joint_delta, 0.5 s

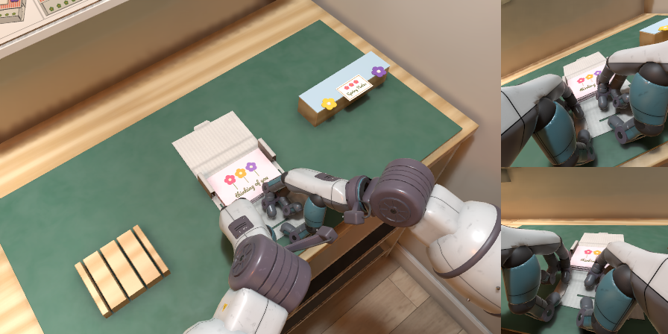R joints 8 13 -12 116 25 -57 32, 565 -56 814, 9 57 -82, 100 -9 5, 8, tips 21 38 134, 26 79 136, 8 54 93. L joints 41 34 -60 116 9 -71 70, 565 -6 814, 3 -21 -98, -100 3 -4, 11, tips 24 -37 133, 25 -82 137, 9 -54 93. Torso joints 537. Base. Camera 301 190 1579, 44 -31 -84, -61 -79 -2

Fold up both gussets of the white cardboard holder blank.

R498499498484502518492502t499497501i500500500m500500500 L501501501499504500499499t500500500i500503499m500500500 B500500500
